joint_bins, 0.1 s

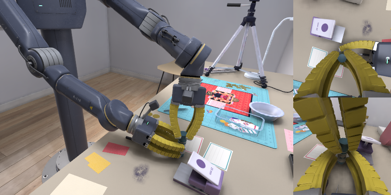R joints 41 -14 -23 32 -99 16 -88, 819 150 35, 75 59 -29, 62 -78 0, 23. L joints 65 13 -62 42 87 -81 0, 818 148 77, 22 -22 -95, -71 -70 -1, 11. Camera 1079 -199 411, -71 54 -45, 59 81 4

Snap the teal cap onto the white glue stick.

127 128 130 128 131 129 123 97 128 128 128 128 128 128 128 78
